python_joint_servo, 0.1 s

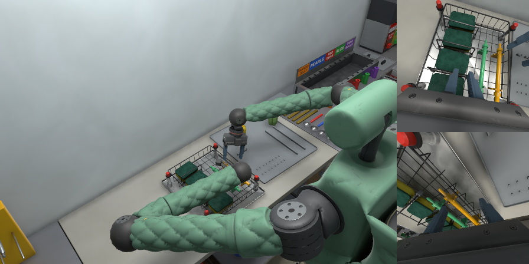R joints 69 42 -86 103 91 -72 80, 708 -96 914, -18 32 -93, -41 -88 -23, 74. L joints 69 41 -98 133 27 -90 97, 598 75 947, 59 1 -81, 1 -100 0, 22. Torso joints 787. Base. Camera -216 740 2171, 62 -43 -66, -61 -79 -6
right.servo_j([1.199, 0.739, -1.505, 1.800, 1.583, -1.258, 1.399])
right.gripper.move(0.074)
left.servo_j([1.204, 0.717, -1.715, 2.329, 0.463, -1.564, 1.694])
left.gripper.move(0.022)
torso.move(0.787)
base.move(0.000, 0.000, 0.000)

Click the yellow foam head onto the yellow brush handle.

right.servo_j([1.133, 0.820, -1.420, 1.707, 1.778, -1.193, 1.377])
right.gripper.move(0.076)
left.servo_j([1.186, 0.601, -1.716, 2.268, 0.434, -1.614, 1.727])
